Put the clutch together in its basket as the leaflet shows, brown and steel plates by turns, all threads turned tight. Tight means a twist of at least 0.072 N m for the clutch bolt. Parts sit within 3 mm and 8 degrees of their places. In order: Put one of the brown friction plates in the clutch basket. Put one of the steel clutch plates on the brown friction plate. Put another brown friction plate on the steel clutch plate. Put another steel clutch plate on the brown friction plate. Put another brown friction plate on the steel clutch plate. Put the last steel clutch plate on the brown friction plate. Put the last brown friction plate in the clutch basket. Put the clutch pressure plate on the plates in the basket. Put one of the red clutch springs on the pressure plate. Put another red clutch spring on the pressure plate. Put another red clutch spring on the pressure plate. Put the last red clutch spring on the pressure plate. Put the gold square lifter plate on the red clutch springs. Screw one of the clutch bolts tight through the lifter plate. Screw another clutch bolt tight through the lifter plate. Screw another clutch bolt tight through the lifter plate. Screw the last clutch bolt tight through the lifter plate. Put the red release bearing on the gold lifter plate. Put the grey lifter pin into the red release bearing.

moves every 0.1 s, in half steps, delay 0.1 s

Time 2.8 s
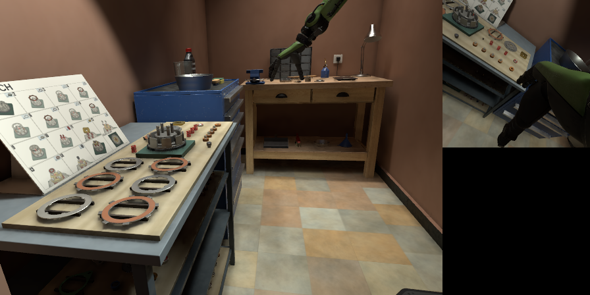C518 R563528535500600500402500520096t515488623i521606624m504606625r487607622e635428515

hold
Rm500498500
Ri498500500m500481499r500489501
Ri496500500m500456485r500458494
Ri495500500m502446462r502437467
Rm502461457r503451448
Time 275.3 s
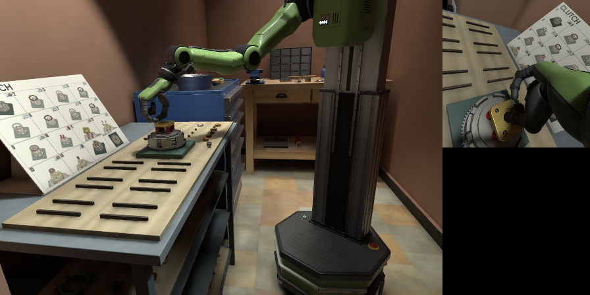C518 R445553465500600500414500448000t510536607i525552608m507545569r490541562e522508524

Rt508507497
Rt508507496i495494496
Rt508507496
Rt508508495
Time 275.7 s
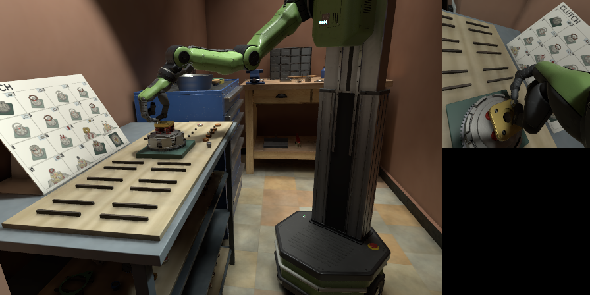C518 R444553465500600500414500448000t512535607i524553608m507545569r490541563e522508524

Rt507509495i500493496
hold
Rt502500499i500501500
Rt501499499i499505500
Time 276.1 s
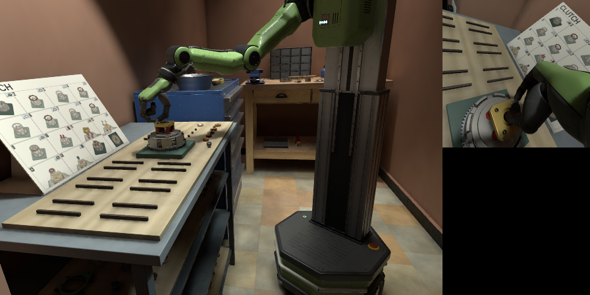C518 R445553465500600500414500448001t518534607i519554609m507545569r490541563e522508524

Rt501498499
Rt498499499i502503499
Rt494500499i506500499
Rt491502500i508498500
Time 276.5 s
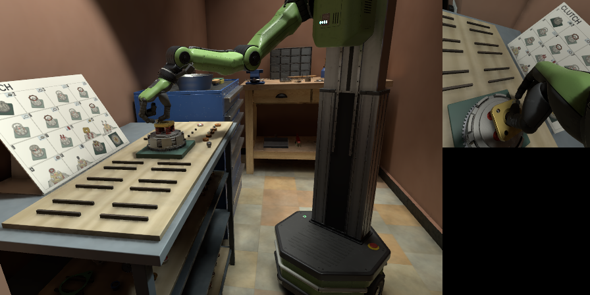C518 R445553464500600500415500448005t518531607i519558608m507545569r490541563e522508524

Rt491502500i506497500
Rt496504500i502496500
Rt503507498i498493498
Rt507509497i495491496
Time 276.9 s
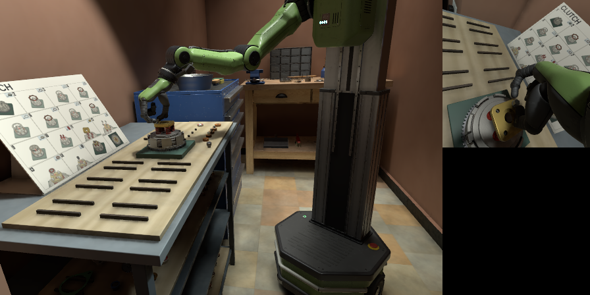C518 R445553464500600500415500448002t508534607i527555608m507545569r490541563e522508524

Rt508508498i495492497
hold
Rt507507497m500500501
Rt507507496i497493495
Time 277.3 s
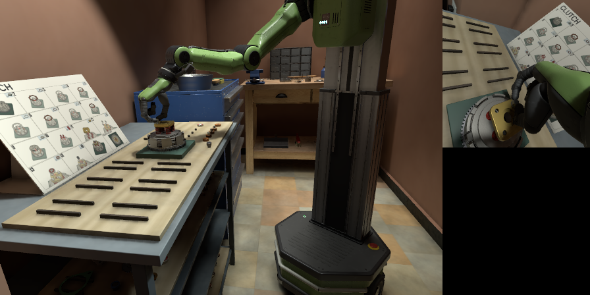C518 R445553464500600500414500448000t511535607i524553609m507545569r490541563e522508524

Rt507507496
Rt507508495i498493495
Rt506509495
Rt506509495i500493495
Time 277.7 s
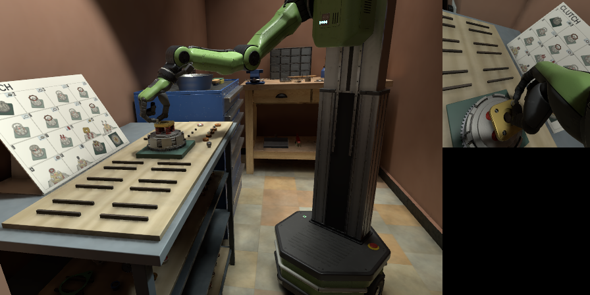C518 R445553465500600500414500448000t514534608i520553609m507545570r490541563e522508524

hold
Rt502500499i499501499
Rt502499499i499503500
Rt502498499i499505500
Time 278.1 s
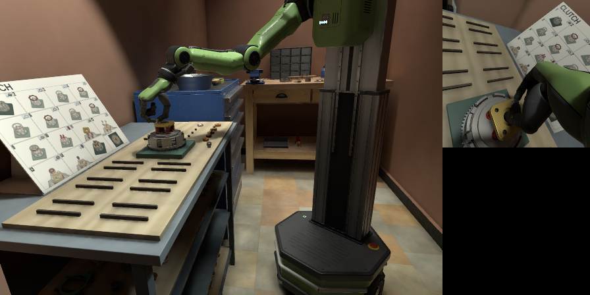C518 R445553465500600500414500448001t517533607i519554608m507545570r490541563e522508524

Rt500499499i500504500
Rt496500500i504502500
Rt492501500i508499500
Rt491502500i508497500
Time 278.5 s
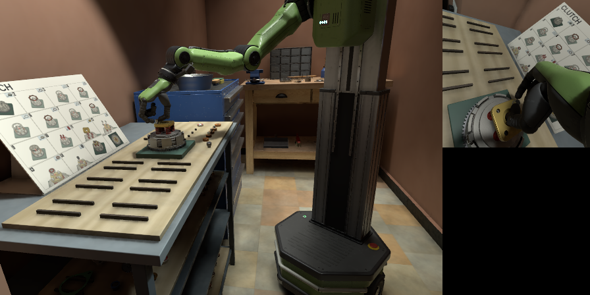C518 R445553464500600500415500448006t517531606i520559608m507545570r490541563e522508524

Rt494503499i504496499
Rt500505499i499494498
Rt505509498i495491497
Rt507510497i495490496
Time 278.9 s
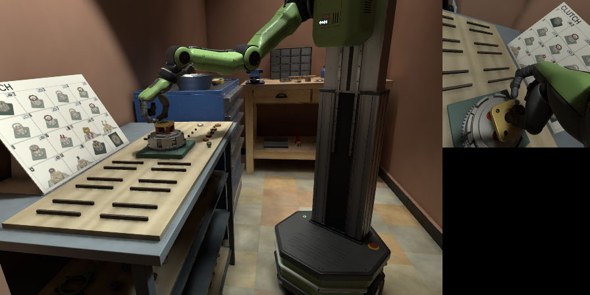C518 R445553464500600500415500448000t509534606i526554607m507545570r490541563e522508524

Rt507507498i496493497
hold
Rt508507496
Ri498494495
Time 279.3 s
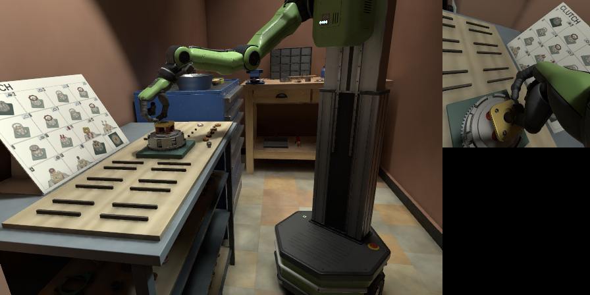C518 R445553464500600500414500448000t511535608i524552609m507545570r490541563e522508524

Rt508508495i498493495
Rt508508495
hold
Rt507509495
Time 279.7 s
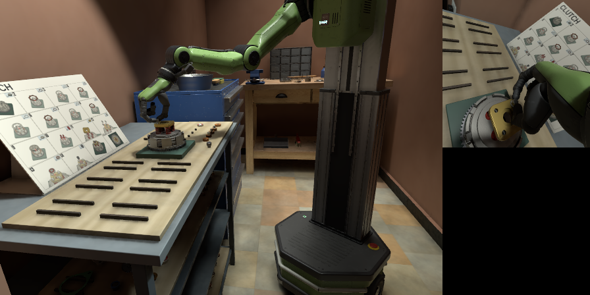C518 R444553465500600500414500448000t514534607i522553608m507545570r490541563e522508524

hold
R503502495500498500500t503500499i497502500
Rt503498499i497505500
Rt502498499
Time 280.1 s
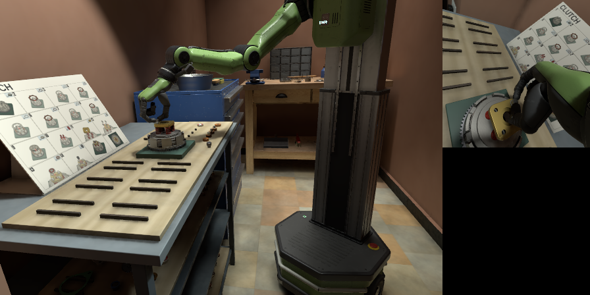C518 R444553465500600500415500448001t517533607i521554608m507545570r490541563e522508524

R497500500t498499499i502503499
R497500503t493501500i506500500
R498500504500500500500t490502500i508498500
Rt492503499i505497500
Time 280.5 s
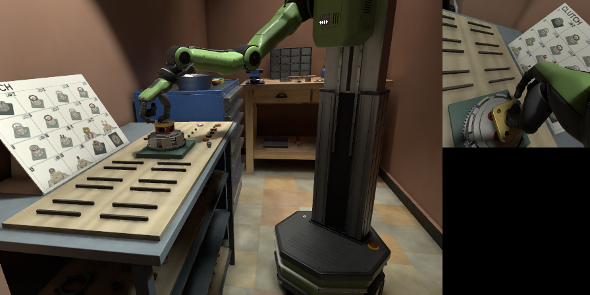C518 R445553464500600500415500448005t516531607i522558608m507545570r490541563e522508524

Rt498504499i501495499
Rt504507498i497492497
Rt507509497i495490496
Rt507508498
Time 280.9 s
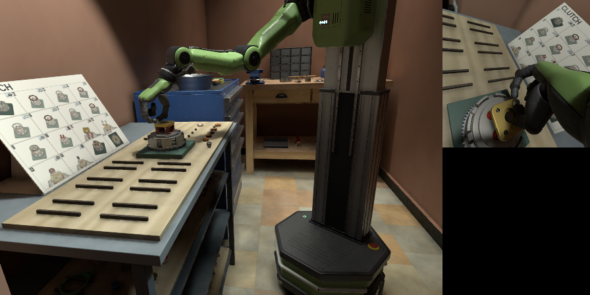C518 R445553464500600500415500448000t509535606i526553607m507545570r490541563e522508524

hold
Rt507508497
Rt507508496i495494495
Rt508508495
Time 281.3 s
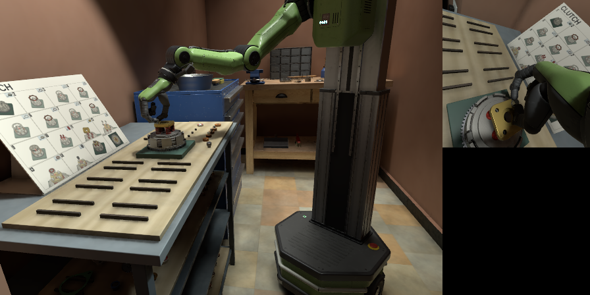C518 R445553465500600500415500448000t511535608i526552608m507545570r490541563e522508524

hold
Rt507509494i499492495
hold
Rt504510495i501492496
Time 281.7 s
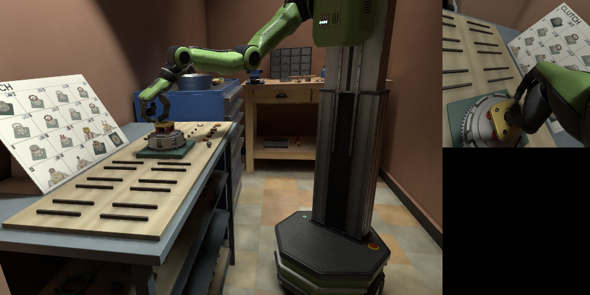C518 R445553465500600500415500448001t517533608i519554609m507545570r490541563e522508524

Rt501500499i500501500
Ri500504499
Rt501498498i499505499
Rt499499499i501503500
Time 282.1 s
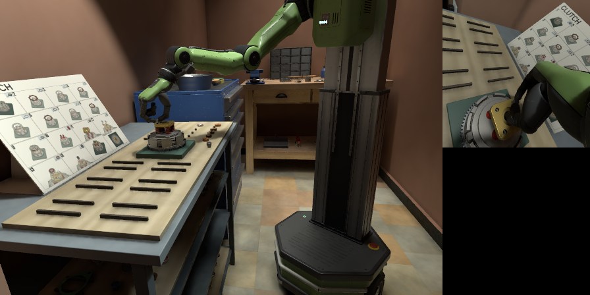C518 R445553465500600500415500448003t518533607i519556608m507545570r490541563e522508524

Rt495500499i505501500
Rt491501500i508498500
Rt491502500i507497500
Rt495503500i503496500
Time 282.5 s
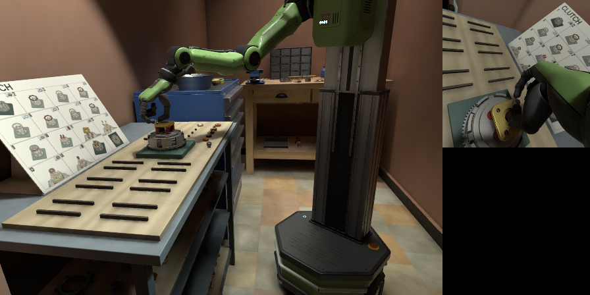C518 R445553464500600500415500448005t513532606i524558608m507545570r490541563e522508524

Rt501506499i498493499
Rt506509498i495491497
Rt507509497i495491496
Rt507507498i496493496
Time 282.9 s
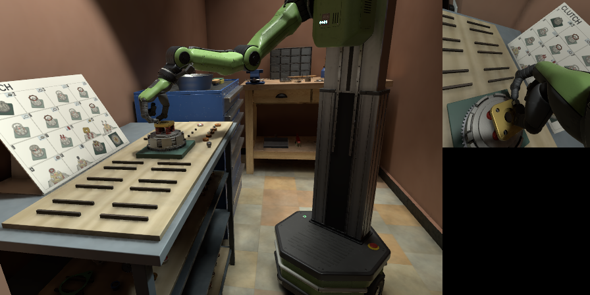C518 R445553464500600500415500448000t510536606i525552608m507545570r490541563e522508524

Rt507506497
Rt508506496
Rt508507496i497493495
Ri497493495
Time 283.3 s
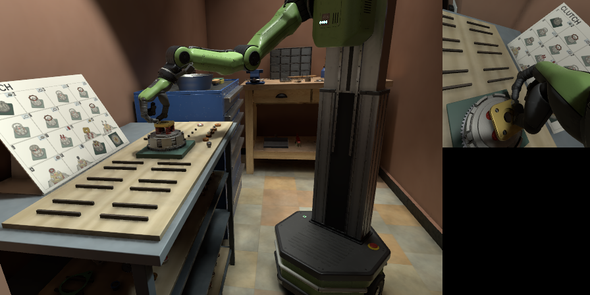C518 R445553465500600500415500448000t511535607i524553609m507545570r490541563e522508524

Rt507508496
Rt507509495i497493495
hold
hold
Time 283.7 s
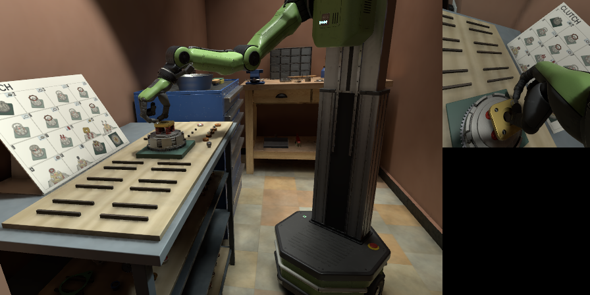C518 R445553465500600500415500448001t517534607i520554609m507545570r490541563e522508524

Rt502499499i500503499
Rt502498499i500505500
Rt500498499i500505500
Rt496499500i503502500
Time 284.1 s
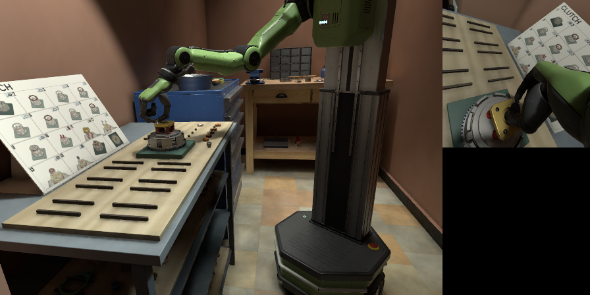C518 R445553464500600500415500448003t519532607i519556608m507545570r490541563e522508524

Rt492501500i507499500
Rt491502500i508497500
Rt494503500i505496500
Rt499505499i500495499
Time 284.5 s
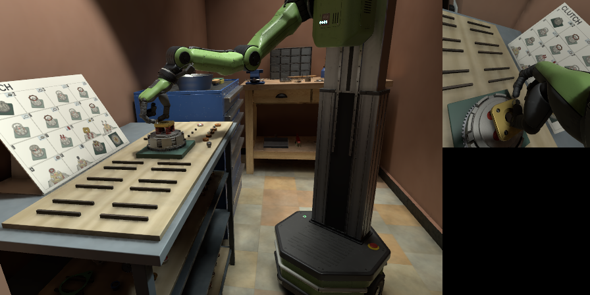C518 R445553464500600500415500448004t511532607i526557608m507545570r490541563e522508524

Rt504508498i496492497
Rt506510497i494490496
Rt507507498i496493497
hold
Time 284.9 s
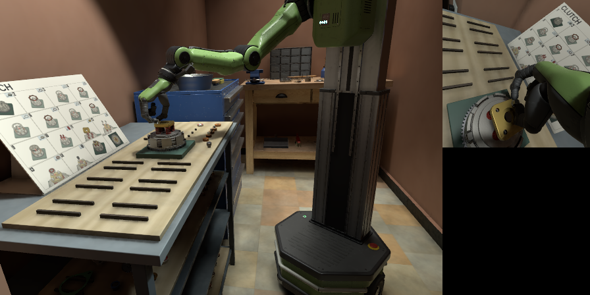C518 R445553464500600500415500448000t510536607i525552608m507545570r490541563e522508524

Rt507507496
Rt507507496i495493495
Rt507507496
Rt508508495i497493495
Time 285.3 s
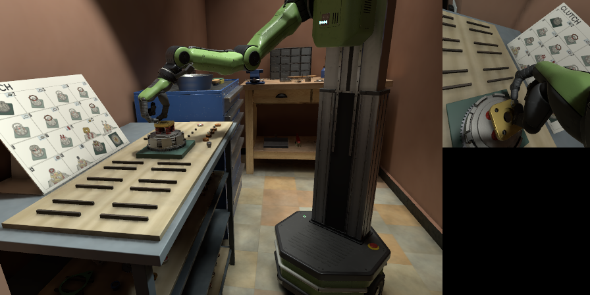C518 R445553465500600500415500448000t512535607i524553609m507545570r490541563e522508524

Ri500493495
Rt506509495
hold
Rt502500499i499501499
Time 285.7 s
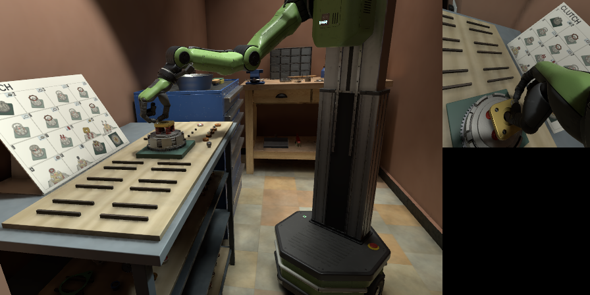C518 R445553465500600500415500448001t517534607i520554609m507545570r490541563e522508524

Rt501499499i498504499
Rt501498499i499505500
Rt498498499i501503500
Rt494500500i506500500
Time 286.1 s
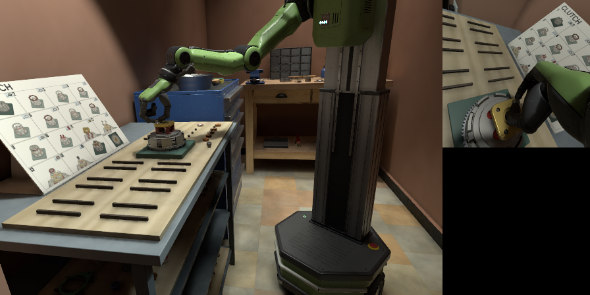C518 R445553464500600500415500448004t518532606i518558608m507545570r490541563e522508524

Rt491502500i508498500
Rt492502500i507497500
Rt497504500i502496500
Rt502507499i497493498
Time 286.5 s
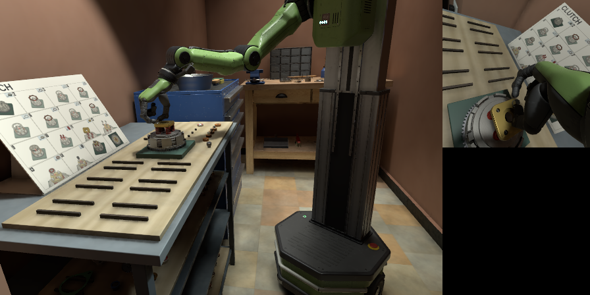C518 R445553464500600500415500448003t510533606i527557608m507545570r490541563e522508524

Rt506509497i494490496
Rt508507498
hold
Rt507507497
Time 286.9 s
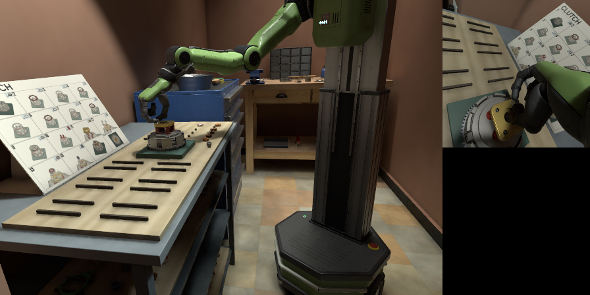C518 R445553464500600500415500448000t510536607i524553608m507545570r490541563e522508524

Rt507507496
Ri497493495
Rt507508495
Rt507509495
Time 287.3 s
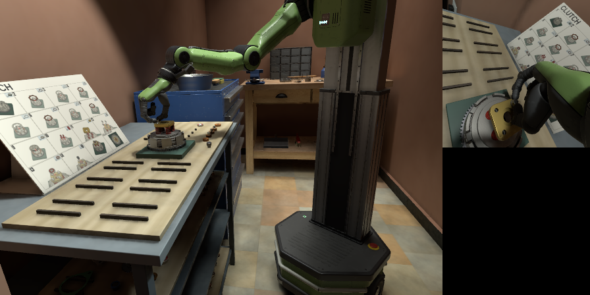C518 R444553465500600500415500448000t513534608i523553609m507545570r490541563e522508524

hold
Rt505509495
Rt502500499i497501499
Rt502499499i497504500
